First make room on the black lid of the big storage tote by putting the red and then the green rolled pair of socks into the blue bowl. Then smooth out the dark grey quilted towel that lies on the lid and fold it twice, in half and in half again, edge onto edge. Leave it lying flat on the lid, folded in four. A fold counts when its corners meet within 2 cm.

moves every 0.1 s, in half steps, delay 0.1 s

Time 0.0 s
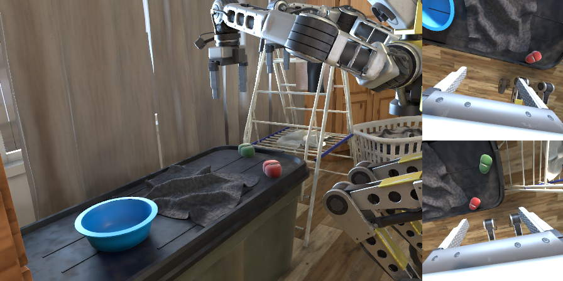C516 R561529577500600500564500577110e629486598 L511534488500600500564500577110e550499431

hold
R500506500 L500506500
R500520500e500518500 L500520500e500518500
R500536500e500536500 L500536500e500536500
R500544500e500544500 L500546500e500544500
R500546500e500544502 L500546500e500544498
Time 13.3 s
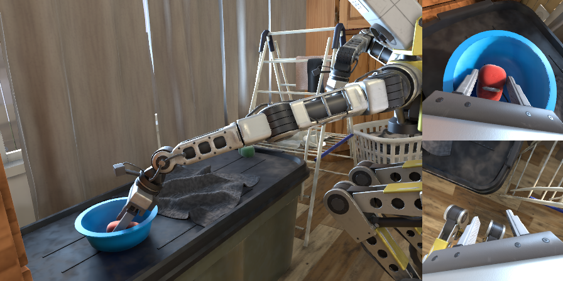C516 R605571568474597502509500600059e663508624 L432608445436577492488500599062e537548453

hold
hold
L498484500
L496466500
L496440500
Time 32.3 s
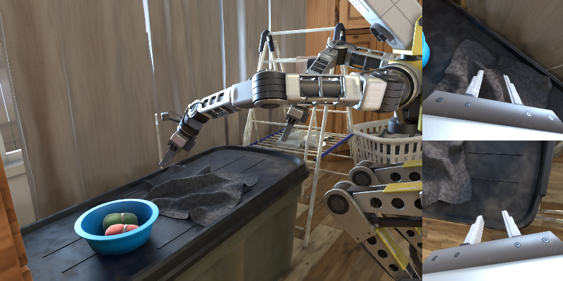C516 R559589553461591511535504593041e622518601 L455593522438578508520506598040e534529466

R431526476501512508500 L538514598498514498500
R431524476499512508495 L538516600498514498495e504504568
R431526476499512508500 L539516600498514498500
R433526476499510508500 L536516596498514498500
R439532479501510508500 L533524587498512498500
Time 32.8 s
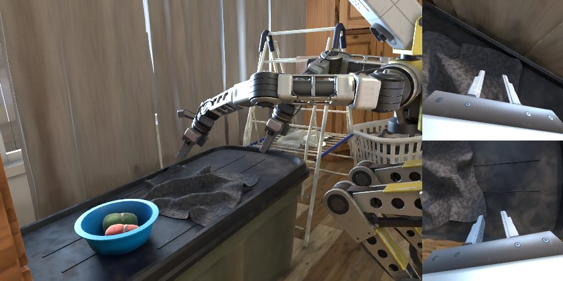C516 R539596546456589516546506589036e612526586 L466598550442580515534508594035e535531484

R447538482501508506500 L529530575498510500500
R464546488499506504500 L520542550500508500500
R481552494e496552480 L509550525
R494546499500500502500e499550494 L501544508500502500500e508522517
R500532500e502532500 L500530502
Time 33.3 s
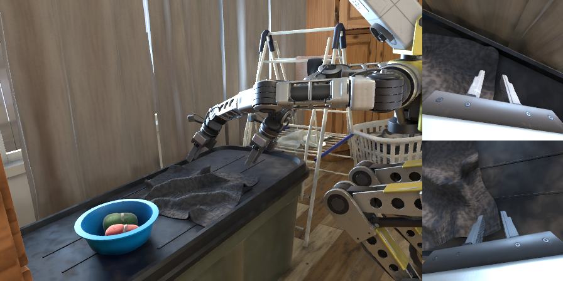C516 R527608542454587519552509585036e607539574 L472608566444581518542509591035e539540498

R500514500e502518502 L500512500
R500506500e500506500
Re498498498
hold
L500502500
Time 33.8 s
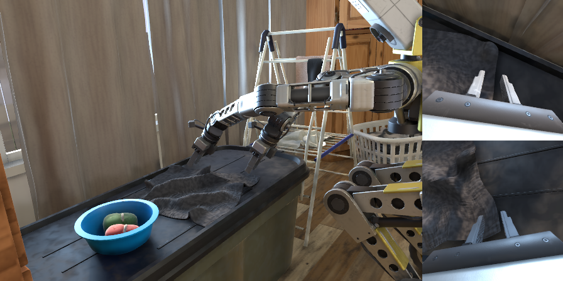C516 R527612542453586519551509585036e607543573 L472612567444580518542509590035e539542500

R500504500 L500504500500498500500
R500508502 L500508500500496500500
R502510502 L500510500
R500510502 L500510500
R500508500 L500508500
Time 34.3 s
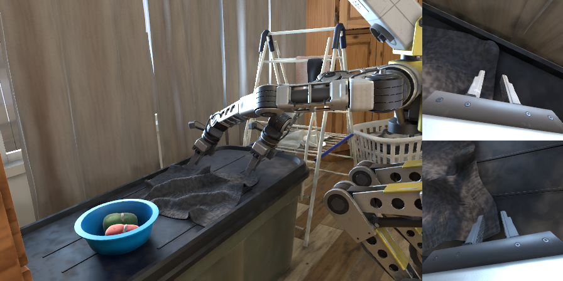C516 R527614542453586519551509585036e607544573 L472613567443580517540509591035e540543500

R500508498e502512500 L500508500
R500508500e500514498 L500508500
R500506502e502508502 L500508500
R500506500e500508498 L500506500
R500508500e500510498 L500506500
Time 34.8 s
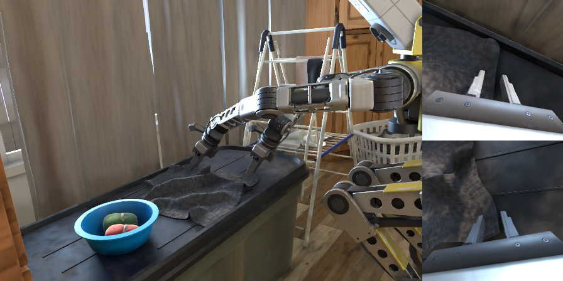C516 R527616542453586519551509585036e608546573 L472616567443580517540509591035e540544501

R500506500 L500506500
R500506500 L502508502
R500508500 L502508502
R500508500 L500508500
R500500500 L500502500
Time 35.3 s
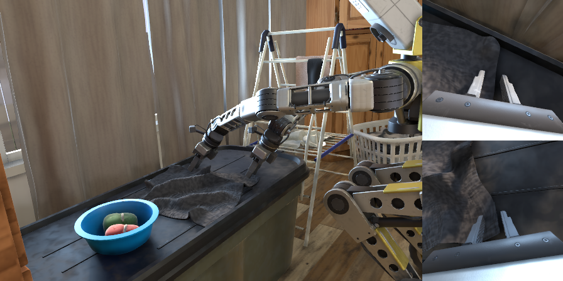C516 R527617542453586519551509585036e608548573 L472617567443580517540509591036e540545502

hold
R500502500
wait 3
R500504500 L500504498
R500504500500500500464 L500506498500500498464
hold
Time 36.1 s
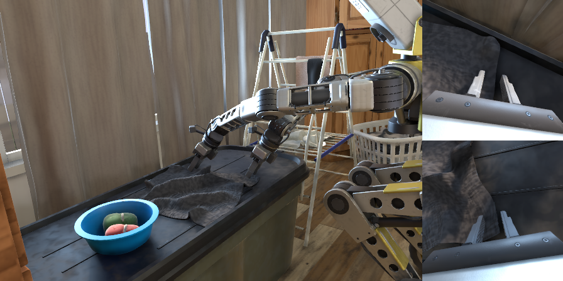C516 R527617542453586519551509585036e608548573 L472617567443580517541509591035e540545502

Re500510498
hold
hold
hold
hold
R511500505504500498500 L507502507504502498500
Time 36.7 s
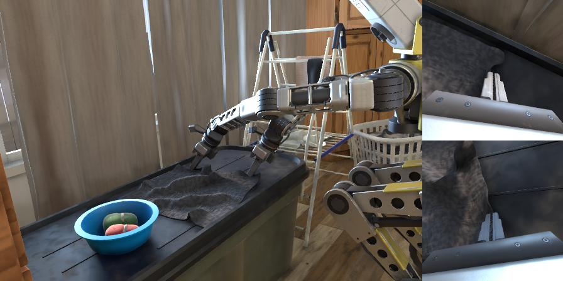C516 R527617542453586519551509585003e608549573 L472617567443580517540509591003e541545502

R521492509507500495500 L514494516505504495500
R534482516509502493500 L526482535509508495500
R545476521509502493500 L536474550512514497500
R554482526505502495500 L546478563508516499500
R556490529504502498500 L555488572506518499500
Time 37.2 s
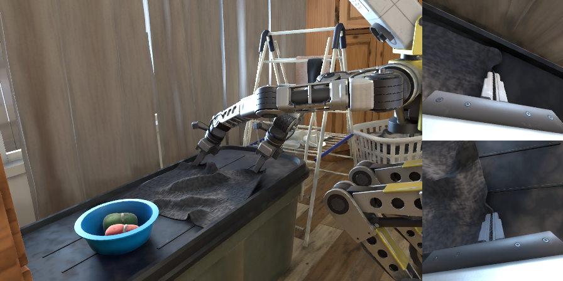C516 R534613545456587524552502586003e609544578 L478613574447581526546502589003e540543501

R556496531502502498500 L560496579504520500500
R558500531500504498500 L560500577502520502500e521502544
R556502533500504498500 L560500577502520502500e526500545
R554504532500504496500 L558500576502518502500
R550510530 L550508566500516502500
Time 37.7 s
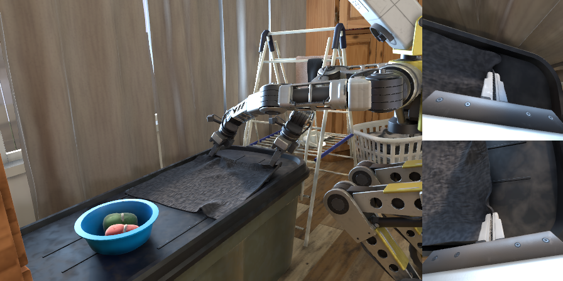C516 R550612553458587526554500584003e614540593 L494612594452579537561499579003e545543511

R542516527500504496500 L541514553500512502500
R527516521 L526514535
R516514514500502498527 L515512520500502500527
R509508507 L505508509500502500500
R502502502
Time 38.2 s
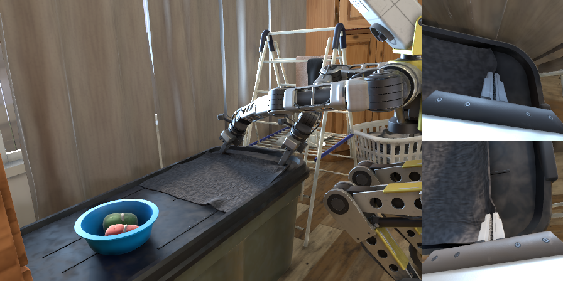C516 R560615560461588527556500583018e619540600 L504615607455579541568500574011e553548520

L500500500
hold
hold
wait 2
R504484500500500500504 L502484500500500500504
R506466499498500500505 L506466499500500500505
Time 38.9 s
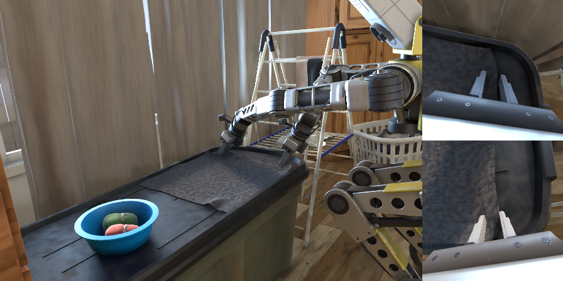C516 R560616560461588527556500583030e619540600 L504615607455579542568500573030e553549521

R508450499496504500500 L509448489498504500500
R512444499494510499500 L511444472494508501500e465442460
R510456497490520499500 L509456444486516500500
R505478495484528498500 L506480419478526499500
R503496494478534499500 L502498401476530499500
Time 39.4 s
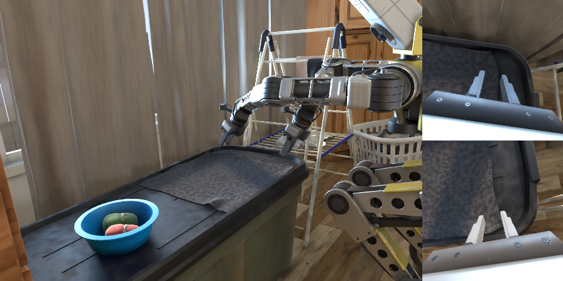C516 R562604559463590525563504578035e621534603 L506603601457581541573504568035e545537512

R501504492476536499500 L503506393474532499500
R501506492476538499500 L502510389472534499500e474472417
R501506492476538499500 L500508389470534500500
R501506492476538499500 L500508387470534500500
R501506492476538499500 L500508387472534499500
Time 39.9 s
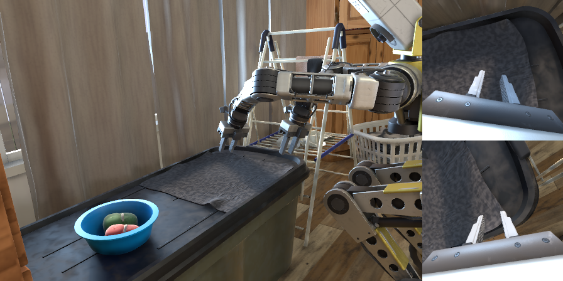C516 R563604557471595516585518549035e622539605 L507604572468590530590518541035e536529489

R499506492476538499500 L500510387472534499500
R499506492476538499500 L500510387470534500500e499486430
R501504490476538499500 L500508387470534500500e504484431
R501504490476536499500 L498506387472534501500
R499506492476536499500 L498508387472534499500e509510422
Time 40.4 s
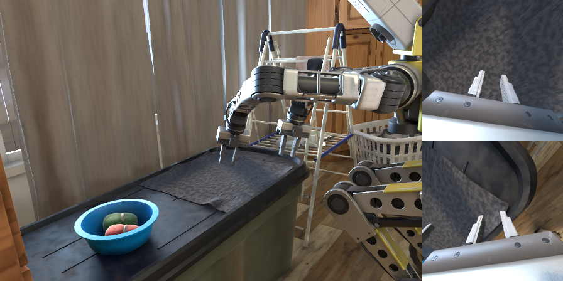C516 R563605555476597503597524510035e625544607 L507605541475596514597525504035e535526468

R499504492476538499500 L498506387472534499500
R499504490476538499500 L498506387472532499500e517514425
R499504492476538499500 L498504389472532501500e520518431
R499504492476538499500 L498504389470534502500
R499504490476536499500 L496504390472534501500
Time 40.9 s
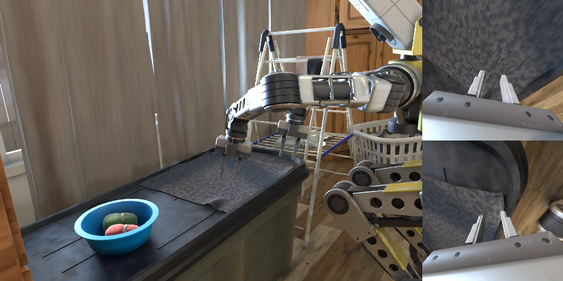C516 R563607553475596488593520469035e628551609 L506607510477597497592521467035e539529446

R497504492478536499500 L497504394474532499500e532524434
R497504492480534498500 L496504402474528499500
R497502494484524500500 L497504426480522500500
R500502498490516501500 L498502452488514501500
R500500500496508500500 L499500476494506501500
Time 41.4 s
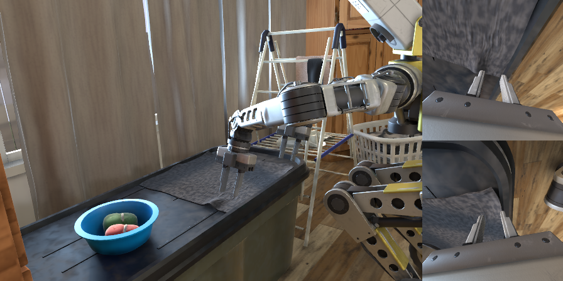C516 R562608550471593478578510439035e632556611 L505608483473594481578510439035e547534430

hold
hold
hold
hold
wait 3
R500502500496500497491 L498504502496500497491
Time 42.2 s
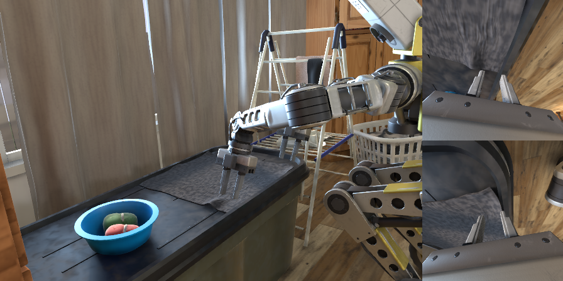C516 R562608550470592477576509436035e633557611 L505608480472594480577509436035e548534428

R500506500493500493482 L498506502493500493482
R502512504490500487500 L496510500490500487500
R505514505486500484497 L496514500486500484497
R503518506484500482500 L496518502486500482500
R503522506486500484500 L496522502486500484500
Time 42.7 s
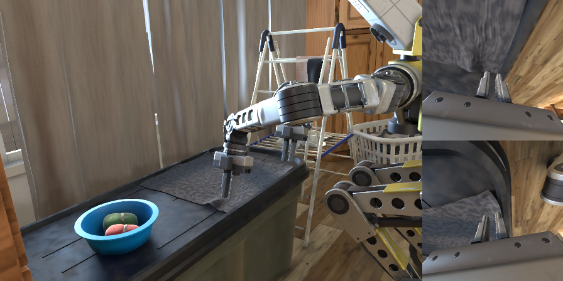C516 R563610551478593470576497436014e633559611 L504610480480594472577497436014e544533434

R502526504490500487500 L496524500491500489500
R500526502495500493500 L498526500495500493500
R500522500 L500522500498500496500e495512509
R500516500 L500516500e498512502
R498506502 L496508502
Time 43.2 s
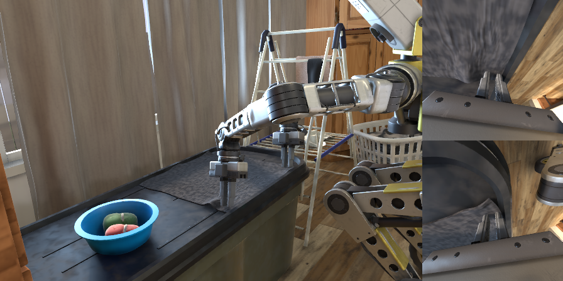C516 R563616552487592462576484436014e633563609 L504616481490593465576484437014e540535442

R497504504 L495504505
R493504507 L493504507
R493504507 L493504505
L494504503
R498504502500500500521 L498504500500500500521
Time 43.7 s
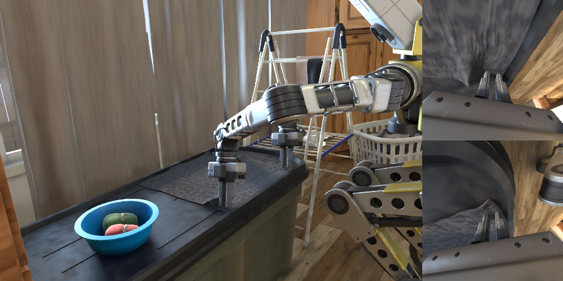C516 R562617553487592462576485437014e632563608 L502617482490593465576484437013e539535444

R500502502 L500502500
hold
R500506502507500505500 L500506500505500505500
R500508502511500511500 L500508500512500513500
R500508502514502514500 L500508498514500516500
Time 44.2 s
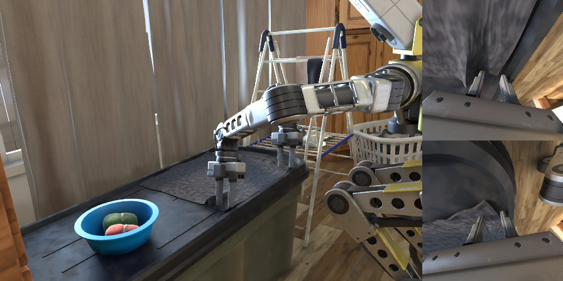C516 R562616553485592463576487437034e632562609 L502617482488593466576487437034e540535443

R500508502516502518500 L500508498514500518500
R502508502516500518500 L500508500514500518500
R502508502512500515500 L502508500514500514500
R500506500507500507500
L500504500502500502500
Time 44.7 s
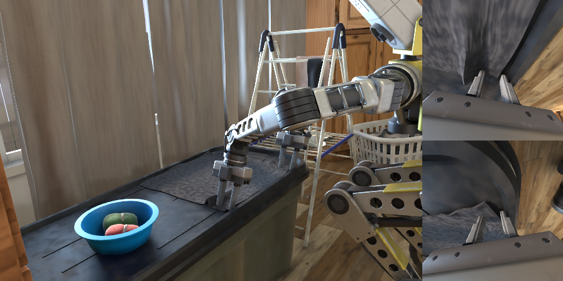C516 R562617553470592475576508436035e635562611 L502618482473594478577507436034e544537434

hold
hold
R500504502500500500465 L500504500500500500465
hold
hold
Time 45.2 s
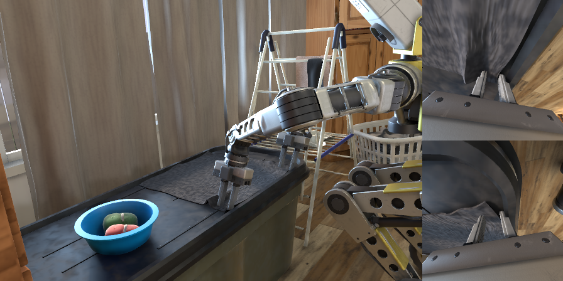C516 R562617553469592476577509436017e635562611 L502618482472594479576509436013e544537433

hold
L502506498
hold
hold
hold
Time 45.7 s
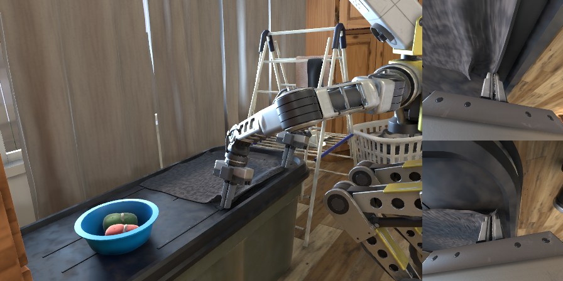C516 R561616553468592476577510436002e635561611 L502618482472594480576509436002e544537433

hold
R512504497499502494500 L505494493498500496500
R519490492497502490500 L512480486493500493500
R528464482492500487500 L523458477491500489500
R535442474488500485500 L533440470488500487500
R546432464490500487500 L543432460488500487500
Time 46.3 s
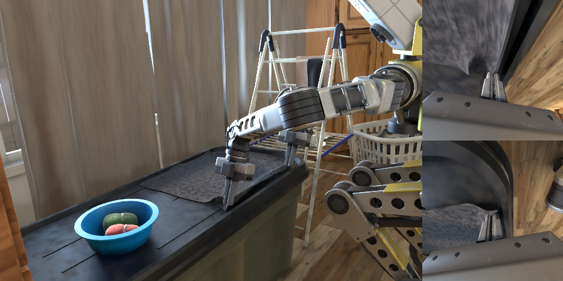C516 R565613550474593473577503436002e634560612 L505613480476594476576503435002e546536431

R553432457493500489500 L553430455491498489500
R559430452493500491500 L558430450493498491500
R560432450495500491500 L560430448493500493500
R558434450495500493500 L560434448493500493500
R555440455495500493500 L555440453493500493500
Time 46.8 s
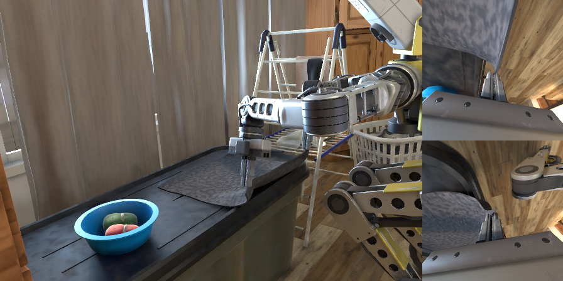C516 R579593538482592466576491436002e633553613 L519594468485594469576491436002e556537418

R542456467 L542454465
R524472481498500496500 L525470477498498496500
R502482498500500498500 L501480496498498498500
R480486517502500502500 L480484517500500502500
R458482535505500505500 L458482535503500506500
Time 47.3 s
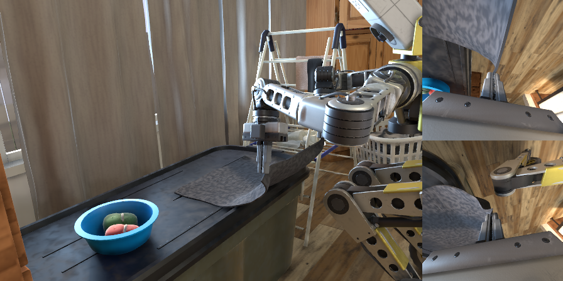C516 R588582531485592464576487436002e631548612 L528582460488593466576487436002e563539413

R442478550507500507500 L439478548507500509500
R431482559507500509500 L428482557507500511500
R425488564507500511500 L425488560507500511500e458470550
R423494564509500511500 L423494562509500511500e458466553
R423500564509500511500 L423500562509500511500e462470553
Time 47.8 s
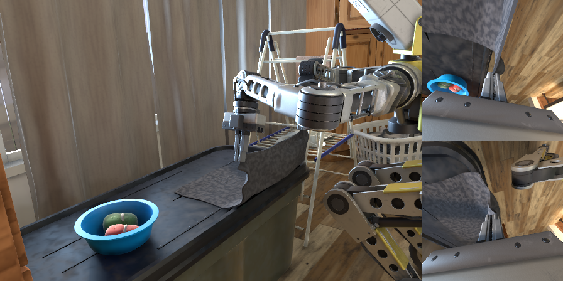C516 R572578545479593469576496436002e631544613 L512578474482594471577496436002e551533424

R423514564509500511500 L425512562509500511500e464480555
R425524562509500511500 L427524561509500511500e467488556
R429534559509500511500 L427534559509500511500e470498554
R430542557509500511500 L430542557510500513500e472504554
R434552552509500511500 L434552554510502513500
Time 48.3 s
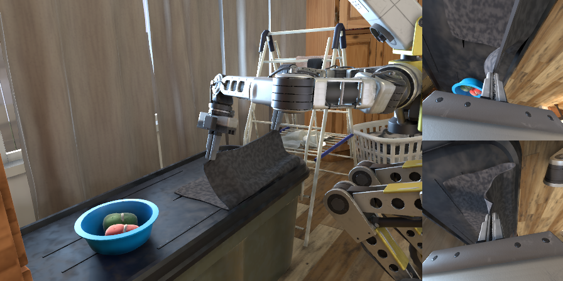C516 R551582562470592476576508436002e629544611 L491582491473594479577508436002e542528440

R438560550510500513500 L440558550510502513500
R445564545510500513500 L445564545509500511500
R453564540509500511500 L452562538509500511500
R463550529507500509500 L465550526507500509500
R478532519507500507500 L478532517505500507500
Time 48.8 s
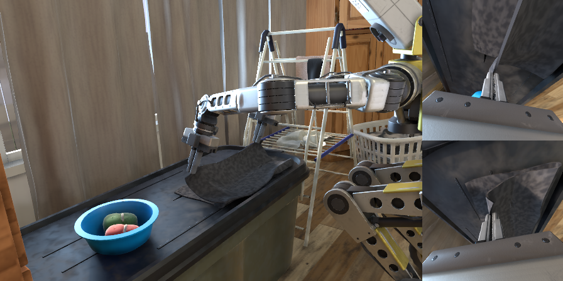C516 R536598575462591483575520437002e625550606 L476598504464592486575520437002e536532454

R489516509 L489514509
R496506502
hold
hold
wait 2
L500500498
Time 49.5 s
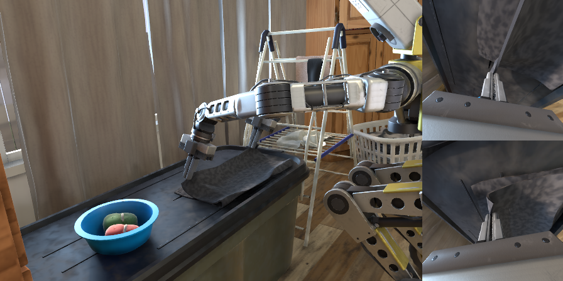C516 R533602578459590486574524438002e625552605 L473602506461591488574524438002e535534456

hold
hold
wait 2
R501506506 L499506506
R499514512500502502500 L500514516502500502500
R498524518 L499524526502502502500
